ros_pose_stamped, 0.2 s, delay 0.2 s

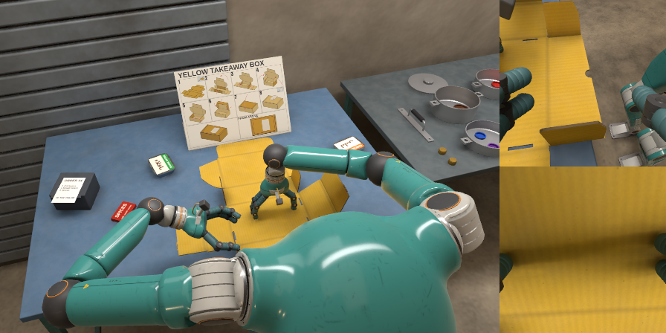R 485 -16 18, 1 0 -100, 6 100 0, 115, tips 0 -66 145, 12 64 146, -12 68 146. L 344 146 134, -18 -87 -46, -97 22 -4, 80, tips 0 49 146, 12 -48 147, -12 -48 147. Base. Camera -356 267 1029, 71 -18 -68, -27 -96 -3
right_pose: {position: {x: 0.4852, y: -0.0165, z: 0.0176}, orientation: {x: 0.032, y: 0.999, z: 0.002, w: 0.003}}
right_gripper: {position: 0.1148}
right_thumb: {thumb_x: 0.0000, thumb_y: -0.0662, thumb_z: 0.1452}
right_index: {index_x: 0.0115, index_y: 0.0637, index_z: 0.1460}
right_middle: {middle_x: -0.0115, middle_y: 0.0678, middle_z: 0.1458}
left_pose: {position: {x: 0.3440, y: 0.1463, z: 0.1340}, orientation: {x: 0.525, y: -0.676, z: 0.337, w: 0.392}}
left_gripper: {position: 0.0800}
left_thumb: {thumb_x: 0.0000, thumb_y: 0.0491, thumb_z: 0.1458}
left_index: {index_x: 0.0115, index_y: -0.0480, index_z: 0.1467}
left_middle: {middle_x: -0.0115, middle_y: -0.0480, middle_z: 0.1467}
base: {forward: 0.0000, left: 0.0000, turn_left: 0.000}

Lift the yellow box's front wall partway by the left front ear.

right_pose: {position: {x: 0.4832, y: -0.0177, z: 0.0039}, orientation: {x: 0.032, y: 0.999, z: 0.004, w: -0.001}}
right_gripper: {position: 0.0988}
right_thumb: {thumb_x: 0.0000, thumb_y: -0.0603, thumb_z: 0.1471}
right_index: {index_x: 0.0115, index_y: 0.0643, index_z: 0.1472}
right_middle: {middle_x: -0.0115, middle_y: 0.0649, middle_z: 0.1464}
left_pose: {position: {x: 0.3424, y: 0.1240, z: 0.1140}, orientation: {x: 0.466, y: -0.611, z: 0.405, w: 0.496}}
left_gripper: {position: 0.0798}
left_thumb: {thumb_x: 0.0000, thumb_y: 0.0492, thumb_z: 0.1458}
left_index: {index_x: 0.0115, index_y: -0.0479, index_z: 0.1468}
left_middle: {middle_x: -0.0115, middle_y: -0.0480, middle_z: 0.1470}
